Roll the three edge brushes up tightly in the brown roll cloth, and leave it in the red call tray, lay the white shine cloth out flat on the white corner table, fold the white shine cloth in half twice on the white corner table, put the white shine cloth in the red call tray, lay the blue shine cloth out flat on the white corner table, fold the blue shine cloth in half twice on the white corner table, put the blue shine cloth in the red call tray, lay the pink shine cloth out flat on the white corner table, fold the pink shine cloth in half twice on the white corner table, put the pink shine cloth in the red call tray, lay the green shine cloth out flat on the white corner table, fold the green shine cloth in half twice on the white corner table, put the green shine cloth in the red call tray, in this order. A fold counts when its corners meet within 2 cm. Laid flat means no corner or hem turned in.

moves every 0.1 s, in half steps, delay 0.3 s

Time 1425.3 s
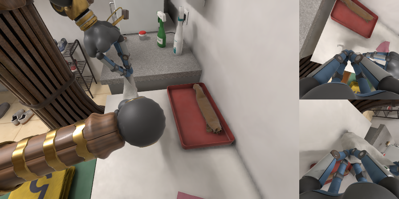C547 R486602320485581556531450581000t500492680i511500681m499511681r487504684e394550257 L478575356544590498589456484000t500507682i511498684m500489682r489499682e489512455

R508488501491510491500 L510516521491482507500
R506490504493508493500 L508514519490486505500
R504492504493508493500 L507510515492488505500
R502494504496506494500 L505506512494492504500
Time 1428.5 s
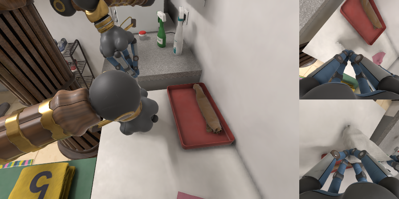C547 R490599320503588548536454581000t500492680i511500681m499511682r487504684e389545254 L483582363537593494593464511000t500507682i511498684m500489682r489499682e494535463

R515482507491510491500 L519502517490480499500e498466528
R519480507489514489500 L524504518490478499500e496462528
R521482508489514487500 L526504518488476499500e498482530
R523480508489514487500 L526502518486476499500
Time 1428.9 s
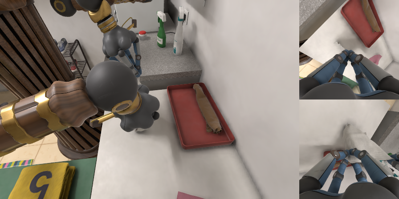C547 R494596320510590543539457581000t500492680i511500681m499511682r487505684e388541254 L486582365539592493590464524000t500507682i511498684m500489682r489499682e493529468

R523478508489514487500 L526504518488476499500
R521482508489512489500 L525504516490478499500
R519484507491512491500e511472507 L523502512490480499500
R519486507491512491500 L523502512490482499500
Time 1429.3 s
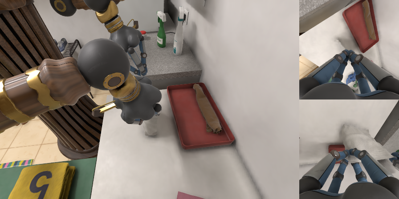C547 R499593321523591533544460580000t500492680i511500681m499511682r487505684e388535254 L492584369541591493584466543000t500507682i511498684m500490682r488500682e493528473

R519484507491510491500 L521500512490482497500
R519486509491510491500 L523500512492482497500
R521488508491510489500 L523502510492482499500
R521488508491510491500 L525504510490482499500
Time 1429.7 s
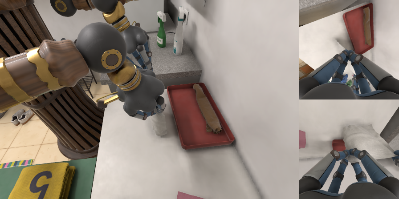C547 R504590322532592525548462579000t500492680i511500681m499511682r487505684e390529255 L498584371543590492576469557000t500507682i511498684m500490682r488500682e493530477

R521488508493510491500 L525500510490482499500
R519488509493510491500 L523500508492484499500
R517490507493508493500 L521502508494486498500
R515490507493508493500e515480511 L515502509494488498500
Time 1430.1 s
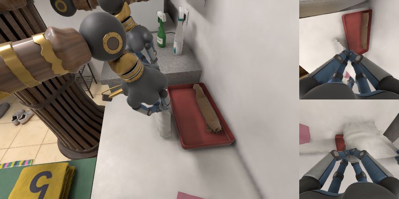C547 R509587323540590517551463577000t500492680i511500681m499511682r487505684e392525257 L504585373545589491567473569000t500507682i511498684m500490682r488500682e493533480

R513492507496506494500e515482511 L512498505494490498500
R506492506496504496500e513496507 L510502505496492500500m500536475
R504496504e510502505 L508502505
R502498502498502498500 L502498504500498500500
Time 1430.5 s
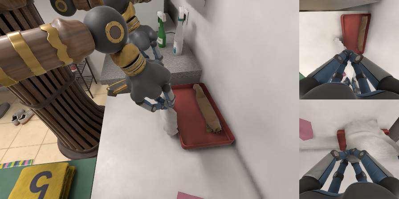C547 R513586324545589510554464576000t500492680i511500681m499511682r487505684e394521259 L508585374547588492559475577000t500507682i511498684m500490682r489499681e493534481

hold
hold
hold
hold
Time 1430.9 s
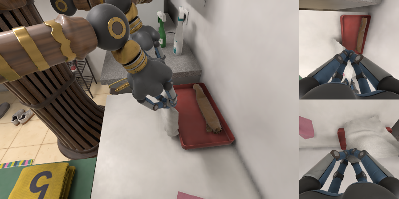C547 R514585324546588508555465576000t500492680i511500681m499511682r487505684e395520260 L509585374547588493558476578000t500507682i511498684m500490682r489499681e493535481

hold
hold
hold
hold
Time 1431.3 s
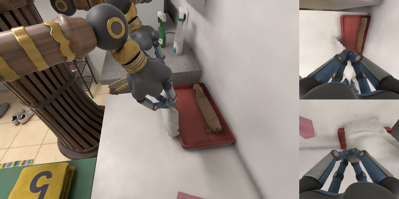C547 R514585324546588508555464576000t500492680i511500681m499511682r487505684e395520259 L509585374547588492558476578000t500507682i511498684m500490682r489499681e493535481

hold
hold
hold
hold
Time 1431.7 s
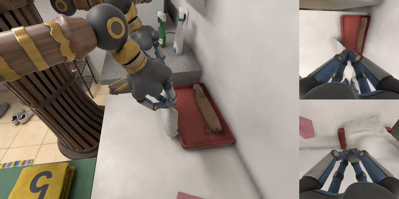C547 R514585324546588508555464576000t500492680i511500681m499511682r487505684e395520259 L509585374547588492558476578000t500507682i511498684m500490682r489499681e493534481

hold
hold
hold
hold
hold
